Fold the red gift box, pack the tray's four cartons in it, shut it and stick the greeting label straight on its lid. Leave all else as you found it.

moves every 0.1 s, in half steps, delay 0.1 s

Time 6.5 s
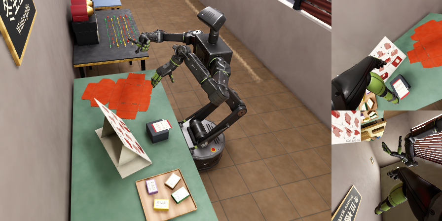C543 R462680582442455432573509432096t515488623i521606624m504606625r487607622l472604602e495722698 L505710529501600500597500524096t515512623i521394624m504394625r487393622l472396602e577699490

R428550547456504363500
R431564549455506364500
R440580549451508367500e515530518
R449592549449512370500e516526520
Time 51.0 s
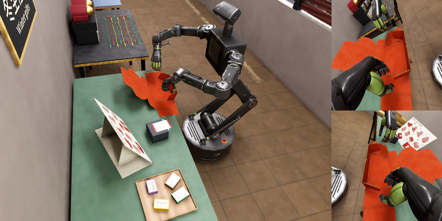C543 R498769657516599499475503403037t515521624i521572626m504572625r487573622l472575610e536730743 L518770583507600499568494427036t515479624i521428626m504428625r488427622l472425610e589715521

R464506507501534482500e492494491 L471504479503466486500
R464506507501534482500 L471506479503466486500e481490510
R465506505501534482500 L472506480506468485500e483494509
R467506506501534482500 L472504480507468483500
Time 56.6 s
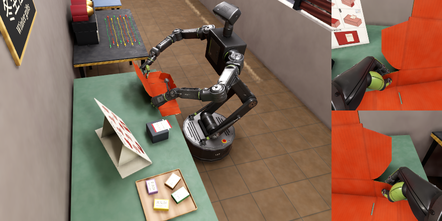C543 R472787651508576436400507495000t515537624i521552626m504552623r487548622l472549609e540740744 L493788577477576560589492544000t516461624i521446626m503449625r487452622l472450609e590728522

R529500502504534509500 L525500509493468508500
R526502499504536505500 L523500513495464502500
R525502496503536502500 L522502515496464500500
R527502492504536500500 L521504516495464497500
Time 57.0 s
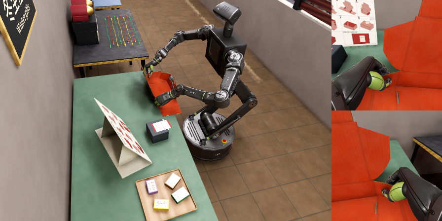C543 R477787652489577438402501519000t515538624i521552626m504552623r487549623l472549609e544747744 L497787578460577549577499564000t516462624i521447625m503449625r487452622l472450609e593737524

R530502487507536499500 L520504521496464495500
R530502483508536498500 L518504526495466493500e462522531
R529502477507536495500 L516504529495466493500e451520539
R527502472507536495500 L511504534496466491500
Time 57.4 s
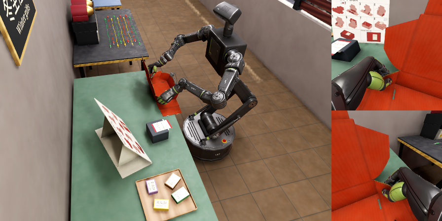C543 R481786651475580445409499541000t515538624i521552626m504552623r487548622l472549609e543752738 L500786581451579537561500580000t516461624i521447625m503450625r487453622l472450609e589740527

R527502465508534493500 L506504538497466489500m501502500r501502499
R523502460508534493500t500508498 L500504541495466488500
R517504457509534492500 L494506543495466488500
R514504462507524492500e482510426 L495506536496476491500t497489496
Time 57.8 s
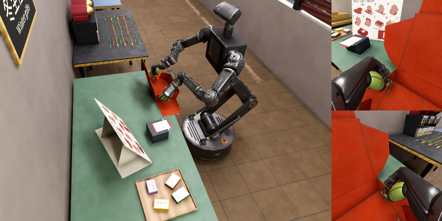C543 R485786646464583457423500564002t518537624i521555627m504552623r488546621l472549609e540758724 L501786587448583521538500593000t517461624i521445626m504451625r488455621l472450609e578745538

Rt496507498 L498508524499490493500
R508506482500500496500
Lt495491497r500499500
Rt494505498i500484495
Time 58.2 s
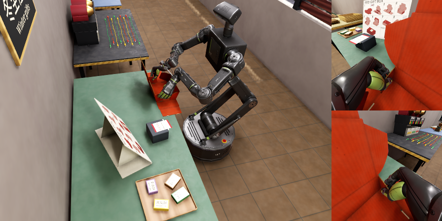C543 R486786643460585465432499573002t518539624i520559628m504552623r488546621l472549609e537759715 L501786589449585512525501597000t518461624i521442627m504450626r488455621l472451609e572747545

R507508488
R501506494497484496500t497503499i500492498 L497506505504514497500t497495498i500506498m500501499
R489500503496470495500t501500500i499500500 L493502492505528498500t501500500i500501500m500501500r500501500
R477498512494460494500t500498500i499502500m500502500r500502500l500502500 L488500477507538499500t500502500i500498500m500498500r500498500l500498500
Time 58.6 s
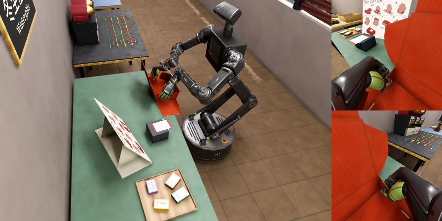C543 R486786644461585464430499572002t518539624i521560628m504552623r488546621l472549609e538759716 L501786589449585514527501596000t518461624i521442627m504450625r488454621l472451609e573747544

R469500519493458496500t500496500i500506500m500505500r500505500l499505500 L483498470507542499500t499504500i500496500m500495500r500496500l499495500e545468440
R464502523493460496500t498489500i500511498m500511501r499517500l499514501 L478498465507542499500t498511500i500488500m500484501r499481502l499488500e545466445
R462500522491462495500t498487500i500511497m500514501r500518501l500518500 L477498464508540502500t498513500i500485499m500487500r500481501l500481500e543468453
R474480529491470500500t498490500i501507497m500511501r500512500l500513500 L492480461507530504500t498509500i500492498m500488500
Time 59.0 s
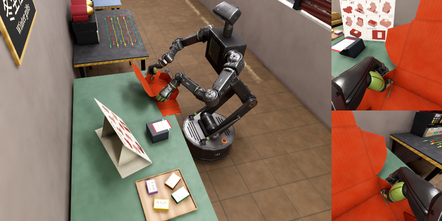C543 R479786647478584450412504547018t518532624i520568627m504561624r487557621l471559610e540753732 L496786583457584534556496583017t517469624i521433627m504439626r487442622l471442609e584739530

R499446547495484504500t498495500i501501499m500506501r500509500l501508499 L524446458503516506500i500500499r500492499l501491500
R522438554499492513500i501498500l501504500e524462567 L548440463496508511500t499501500l501496500
R534462549501492526500r500504500l501503500 L558466471488510521500t499501500
R538492542502492533500i500498500 L557492480484512528500i500501500
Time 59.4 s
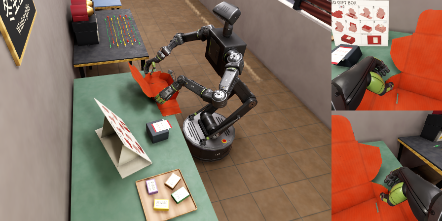C543 R479776656478581445406499535031t516524624i521571625m504569625r487569622l472571609e545746746 L502777575455581538566501575029t516475624i521430626m504431626r487431621l472428609e596734521

R538506535503490536500 L554508485483514530500
R536508534502490538500 L554512487482514531500
R536508534502490538500 L554510487482514531500
R538508535503490536500 L554510487482514531500
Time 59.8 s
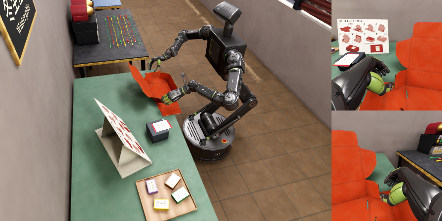C543 R486777663464575444407477529030t516524624i521570625m504569625r487570622l473572609e554746754 L511777571443575534570522567030t515475624i521430626m504431626r487431621l473428609e608735518

R540508534504490537500 L554510487481514530500
R539508536504490537500 L554510487480512528500
R539508536504488537500 L554510485479510529500e547492494
R539508536504488537500 L554510485479510529500
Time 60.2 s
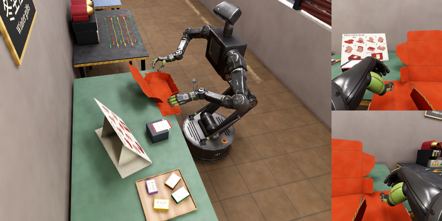C543 R494779671449564443415452522030t516524624i521570625m504569625r487570622l473572609e566745762 L522779568431566530569547555030t515476624i521430626m504431626r487431621l473428609e622736516

R539508536506490538500 L554510485477510528500
R541508537506490538500 L556510486476508530500
R544508536507490536500 L556510486476508530500
R546510537509492537500t500502500r500498500l500498500 L554514487476506530500t500497500i500502500m500502500r500501500l500502500
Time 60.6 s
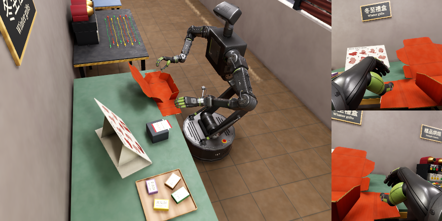C543 R503781680437550441432428513030t516524624i521570625m504569625r487570622l473572609e575741768 L535781565419553524558571539030t515476624i521430626m504431626r487431621l473428609e631734516

R543510538509492537500t500506499i500498500m500498500 L548518488476506530500t500493499i500504499m500503499
R535520531509492537500t500501500i500500501m500499500e505508498 L535526490476504530500t500498500i500502500m500501500r500501500
R523532520507494536500t500504499i500498500m500498500 L516538495476502530500t500501500
R511546509507496536500t499500500i500499500m500499500 L503550499478500531500
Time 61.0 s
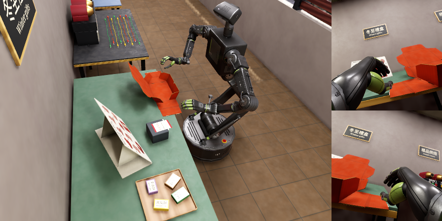C543 R511784687428535441453412505026t516527624i521569626m504568625r488568622l473570609e577743767 L544785562409538519542588523023t515472624i521433625m504433625r487432621l473430609e632740518

R502556501509498537500t500504499i500497499m500498499 L497554501479500529500
R497560496509498537500t500498501i500499500m500501500 L496554500481500530500e462568534
R497562496507498536500m500501500 L496556500480500532500
R499548497506500526500m500501501 L495542502484500525500
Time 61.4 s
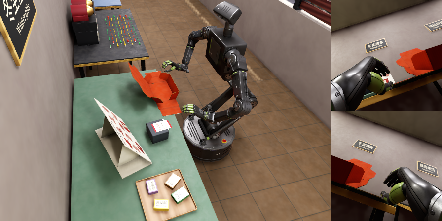C543 R511794688422520441476403500022t515529623i521567625m504566625r488568622l473570609e577755761 L544795562404522515523597510025t515473624i521433625m504433626r487432621l473430609e626751523

R499524497504500514500 L497520501
L499504497
L501500498500500500500
hold
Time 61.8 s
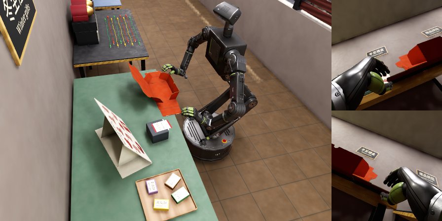C543 R511800687420511441489401497026t515527624i521567625m504568626r488568622l473570609e577763755 L544801562402512514512599503025t515473624i521433625m504433626r487432621l473430609e623759528

hold
R485498494501498498500 L482498511500496500500
R468500487 L465498522500494500500t500496501i500505500m500506500r500504500l500505500
R461500483500496500500 L455500527500494500500
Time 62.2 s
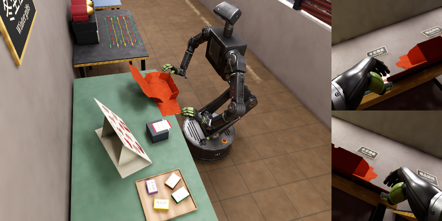C543 R509800686420512440488401497026t515527624i521567625m504568626r488568622l473570609e575763754 L541801563401511513511599503025t515473624i521433626m504433626r487432621l473430609e621760529

R461502483500496500500t500505500i500495500m500494500r500495500l500495500 L458500525500494500500t500496500i500506500m500506500r500505500l500505500
R461500483500496500500e461498480 L475498516t500494500i500506500m500506500r500505500l500505500
R465500485500496500500t500505500i500495500m500494500r500495500l500495500e446488481 Lt500494500i500506500m500506500r500505500l500505500
R478498490t500504500i500495500m500494500r500495500l500495500e461490487 Lt500495500i500506500m500506500r500505500l500505500
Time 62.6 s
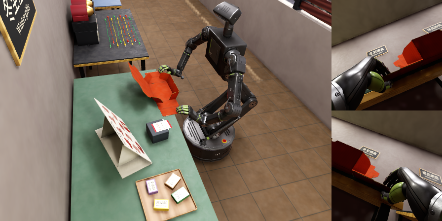C543 R500801683422511438488401496017t515531624i521563625m504562626r488563622l473566609e568763750 L534801567401511509511599504011t515467625i521441626m504441626r487439621l472437609e618763532

Rt500504500i500495500m500494500r500495500l500495500 Lt500494499i500506499m500501499r500505500l500505500
Rt500504500i500495500m500494500r500495500l500494500 Lt500494500i500501500r500505500l500505500
R500498500t500505500i500494500m500500499r500495500l500494500 Li500500499r500505500l500505500
Rt499505500i500498500r500495500l500494500 Lt500496500r500500499l500504500
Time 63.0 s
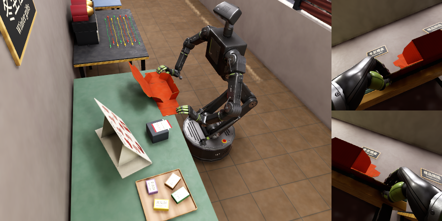C543 R499801682423511438488401496007t516535625i521557626m503557627r487558622l472559609e566763749 L534800567401511509511599504002t515460625i521444626m504443625r487443622l472444609e618763532

Rt499505500i500500499r500500499l500495500 Lt500497498i500505498m500502499r501503499l500504500
Rt499506500 Lt500493497i500507499m500503499
Rt500503499i500495499m500499500r500498499 L500500500498500499500t501490496i500509498m500504499r500503499
Rt500506497i500492498m501497499r500499500 L500496500487500495500i499507498r500503499
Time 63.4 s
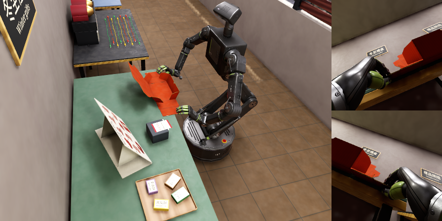C543 R499801682423512438488401496004t516540625i521558626m504559625r487558622l472553610e566762749 L535801567401511509511599503000t515459624i521445626m504443625r488443622l472448610e618763531

R498498499502500501500t501510496i499491498m501496499r501498499 L500490500474502490500t501489496i499507498m500504499
R498496499514500503500t500509496i499492497r501498499 L500484500466502490500m500503499
R498490499527498506500i499492497l500499500 L499480502465502489500i500508497
R498484499534498510500 L498472503466502490500
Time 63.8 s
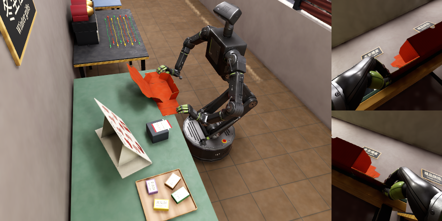C543 R499801682423515438490401489000t516541624i521555626m504556625r488556621l472553609e566760752 L534799567402519507517597484000t516459624i521445626m504445625r487446621l472448609e620756526

R499478497535498511500 L499464506466502490500
R499470497534498510500 L498460508465502489500
R498462492534498510500 L497460510466502488500
R496460486534498510500 L488460509467504489500
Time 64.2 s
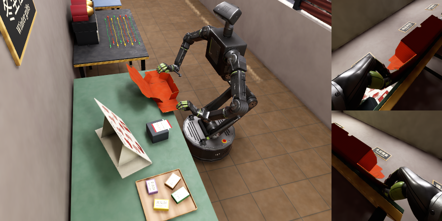C543 R499796682422524442497406465000t515541624i521555625m505555625r488556621l472552609e565750759 L534792568404528502525588460000t516460624i522446626m504445625r488446621l472448609e624745520

R493460480534498510500 L482462508467504489500
R490462476535500508500 L477464508466504490500
R490462474535500508500 L476466510467504489500
R492464470535500508500 L474466513467504489500
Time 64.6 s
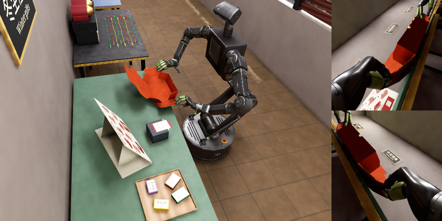C543 R497789678421532448503417445000t515540624i521554625m505555625r488555621l472552609e565743763 L530785570406535496530575441000t515460624i521446626m504445625r488446621l472448609e626739517

R490464469534500510500t502510496i500494498 L475468516467504489500
R491466467535500508500 L475470516467504489500
R492468466535500508500 L474472518467502489500
R493470464536502506500 L472472521465502489500
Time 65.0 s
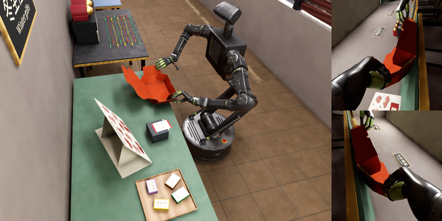C543 R495782672418539457508434425000t515540624i521554625m505555625r488556621l472552610e565737765 L525779572410542489535556425000t515460624i521447625m504445625r487446621l472448609e626734515

R493474464534502505500 L475474525466504490500
R495480465531500506500 L478480522471504490500
R495482468527500506500 L480484519474502492500
R495482468525500505500 L481488517476502493500
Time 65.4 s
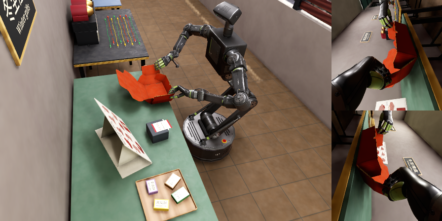C543 R494777665416544468511455411000t515540624i521554625m505555625r488556621l472552610e564737764 L519774576413545480537533413000t515460624i521447625m504445625r487446621l472448609e620732515

R496484466527502506500e449470480 L480488519475502491500
R496486463531502506500t502511497i500496499e440462476 L477488521472502489500
R495488460534502505500 L474490522469502490500
R495488456536500505500 L475492525466502490500
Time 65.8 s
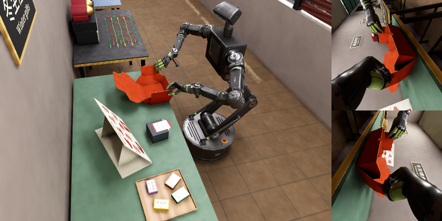C543 R493773658414545476512473405000t515540624i521554625m505555625r488556621l472552610e554733760 L515772580415546472537514408000t515460624i521447625m504445625r487446621l472448609e609727516

R501488457536500505500 L486494517477500492500
R507490463536500505500 L496496507490500497500
R509494475526500503500 L502498501498500499500
hold
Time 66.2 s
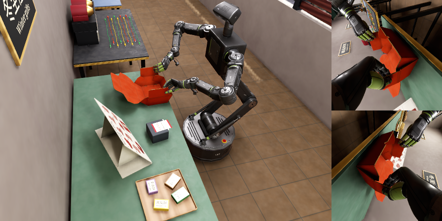C543 R493771649412545489513502401000t515540624i521554626m505556625r488556621l472552610e540725749 L511771583417545465537496407000t515460624i522446625m504445625r487446621l472448609e599723518

Li499506498m500501500r500502499
R502500501
Rt502512496i499493498m500498499 L501498503t502487495i499507497
R500496484504492500500t504522490i499487495m500495497r500498499 L495494513497502498500t503476490i499513495m501504498r501503499
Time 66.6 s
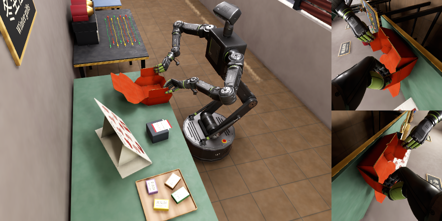C543 R493771648412545490513504401000t515540624i521555626m505556625r488556621l472552610e539725749 L511771583418545466537496407000t515460624i521446626m504445625r487446621l472448609e599723518

R500490463509482500500t506533482i498481491m500492496r500497499 L489492528492508498500t505465481i498519491m501508496r501504498
R502492451509474500500t506534481l501499499 L484494541491516495500t505465480
R509500448507472499500t505534481i497482491m500492496l501498499e472476468 L485500547494522494500t504465480i497520490l500501500
R515506449504472497500r500496499e473476466 L488506550497526496500
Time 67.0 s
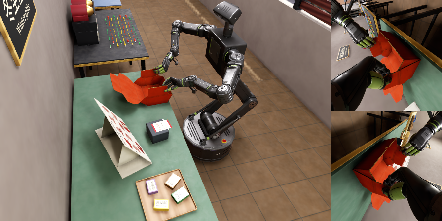C543 R494770642413546482525509403000t516541624i524553625m504555624r488556621l472552609e536722745 L509770588417545469531491405000t516459624i524447626m504446625r488446621l472448609e593721520

R518510448503472495500e474480465 L488510553500528496500m500508496l501501500
R519516446503472495500r501494497e474488460 L488516553501528494500i498519491r501507497
R518520448503476495500r501491496 L488520550499524493500
R515512460502484497500t508535481i499486493 L493512537499516497500t507464480i499516492r501512495
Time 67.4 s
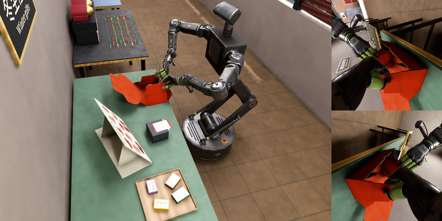C543 R497774630420549466545512412000t513540624i520551625m504556625r487561623l473550609e529717736 L505774600414549485510488401000t513460624i520449625m504445626r487440623l473449609e583718525

R511502481
R506486506491504500500t511536481i502488495r502487494 L508486498507496504500t509463480i500513494r501515493
R498472531484516500500 L516472475514486508500
R492468551483524502500 L520470456515476511500e554526473
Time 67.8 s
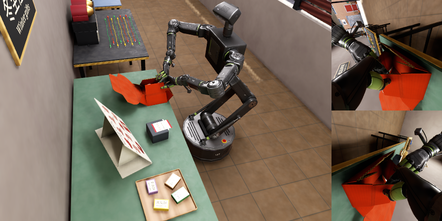C543 R497774629420550465545511412000t514540624i521551625m504556625r488560623l473550609e530718738 L505774600414549485510488401000t514460624i521449625m504445626r487441623l473449609e586719523

R489474560485530503500i496486493r500492496 L520476445512470511500t508465481i498517491r502510495
R487484559483532502500 L517484441513468510500i498519491m501510495l499498500
R485492556480530498500t506533482i497482492r500495498 L516492443518470508500
R484498553475524495500 L515498449523476508500r501507497l500497501
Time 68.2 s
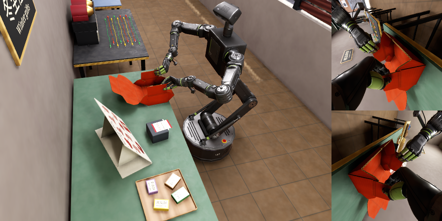C543 R494770641414546477526501403000t515542623i517554625m504555624r487555620l471549608e539726748 L509770588415546472531499405000t515458624i520447626m504445625r488444621l472452608e598725518

R486504549469516494500 L515502453529484510500
R490508547464508494500 L514506455533492511500
R490512547464504494500t504529485i496484492m501494497r500498499 L514512455534496512500t505470485i500517492m500507496r500503499
R492512535473502494500t501513495i498493497m500497499r500499500 L511512467525498509500t502487495i500507497m500503498r500501500
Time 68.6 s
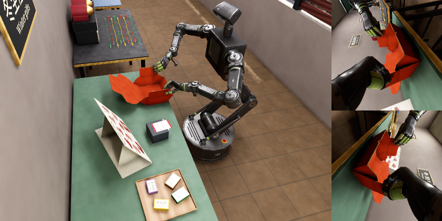C543 R491770650414546476516481403000t517541624i524553626m504554624r488555620l473550608e548732755 L511771579415546473539519410000t516459624i519447626m504446625r488447620l472449609e609730516

R495510520484502496500t500499500i501501500m500501500r500501500 L508508482516498504500t500501500i499499500m500499500r500499500l499499500e528514500
R498506512489500499500t500497500i502502500m500503500r500503500l500503500 L503502490511498504500t500502500i498497500m500497500r500497500l499497500e513508501
R500506509489500499500t500496500i501505500m500505500r500506500l499505500 L502502492510500506500t500504500i499495500m500495500r500496500l499495500e515510502
R500504509489500499500t499486500i501517500m500514501r500513501l499517501 L505504491510500503500t500514500i500485500m500486501r500488501l500482500e517512503
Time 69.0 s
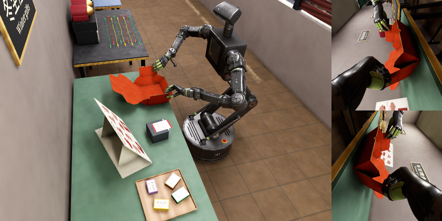C543 R490772655416545470515466407002t517538624i524555626m504555624r488556620l473551608e556740759 L513773575413545479539533414001t516461624i519445626m504445625r488445620l472448609e617734516

R500502509489500499500t499486500i499515499m500511501 L506504490510500503500t500514500i501486500m500488501e517512503
R500502509489500499500t499490500i498509499r500508501l500511500 L505504491510500503500i501491500r500490501
R501502510490502497500t499497500i497501500m500502501l501507500 L505502491510498503500i501498500l501495500
R523502515494502499500 L528500500i501500500
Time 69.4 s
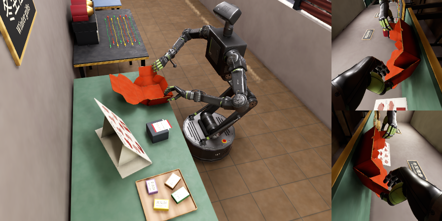C543 R489774657417544467514458410030t516525624i522570625m504568625r488569621l472568609e564748759 L514774573412544483537542417029t516475624i520430626m504431626r488432621l471430609e621737517

R554500519m500501500 L555500513
R572498522 L572498522
R575496522e552486529 L575498522
R549498514 L549498514502500501500
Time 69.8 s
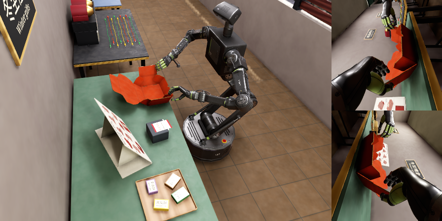C543 R498774661417544466513456411030t515525624i521569626m504569625r488569621l473571610e572749763 L523774575412544483537543418030t516476624i521431626m504431626r488431621l472429609e627735516

hold
R500500500 L500500500
hold
hold
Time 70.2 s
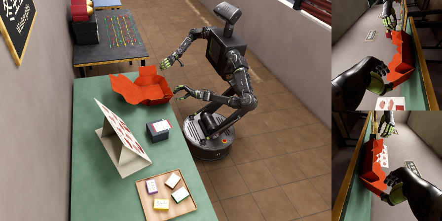C543 R504774663417544466513456411030t515525624i521569626m504569625r488569621l473571610e577747765 L530774577412544483537544418030t516476624i521431626m504431626r488431621l472429609e630733515

hold
R497472496502504497500 L499498522505496503500
R491446495506508494500 L497498542511490504500
R487438499510512494500e450432506 L495500550513486505500
